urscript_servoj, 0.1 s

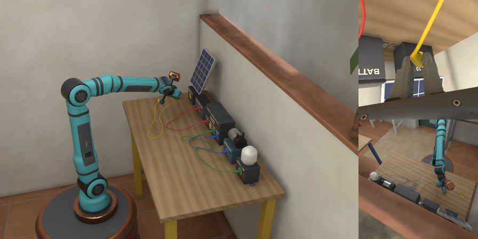R joints -15 -5 113 31 33 -42, 692 236 109, 55 44 -71, -62 79 1, 13. Camera -124 -1748 1248, 33 79 -52, 92 -39 0
servoj([-0.2655, -0.0959, 1.9776, 0.5341, 0.5811, -0.7417])
rq_move(224)

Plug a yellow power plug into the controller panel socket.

servoj([-0.1831, -0.1296, 1.9976, 0.3832, 0.5405, -0.5351])
rq_move(254)
